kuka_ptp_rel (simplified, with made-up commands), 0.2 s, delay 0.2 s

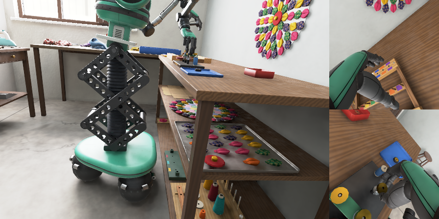R joints 107 5 -109 105 88 -107 170, 379 -4 883, 0 0 -100, 30 -95 0, 17, tips 9 30 124, 23 61 125, 3 62 125, -10 43 56, -22 42 51. L joints 30 58 13 117 61 -99 16, 468 392 1051, 0 0 -100, -100 0 0, 96, tips 15 12 123, 21 -106 124, 4 -106 125, -13 -107 122, -28 -104 102. Torso joints 231. Base. Camera 119 -1169 916, 12 94 -31, 99 -10 9

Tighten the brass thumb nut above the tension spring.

R: PTP_REL {A1 16.15, A2 -8.93, A3 -12.79, A4 -0.92, A5 17.04, A6 15.97, A7 -1.27}
R: GRIP(4.8)
R: SET_thumb({thumb_x 6.9, thumb_y 2.2, thumb_z 0.4})
R: SET_middle({middle_x 1.4, middle_y 1.0, middle_z -0.3})
R: SET_ring({ring_x 0.6, ring_y -1.5, ring_z 8.2})
R: SET_little({little_x 0.3, little_y -1.2, little_z 5.3})
L: PTP_REL {A1 -0.27, A2 0.06, A3 0.47, A4 0.20, A5 0.17, A6 -0.09, A7 -0.01}
SET_base({forward 0.4, left -0.3, turn_left -0.02})
